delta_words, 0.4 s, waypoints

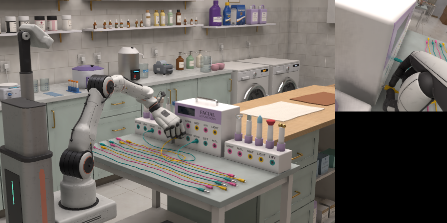R 47 697 2410, 23 94 27, 72 2 -70, 0, tips 25 52 154, 26 79 157, 9 64 90, -14 61 80, -31 59 73. Base. Camera 746, 0 22 98, 100 0 0

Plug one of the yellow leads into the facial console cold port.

R right 1 away 1 tipaway 0t502512495i502488495m500500500r500500500l500501499 B500500500
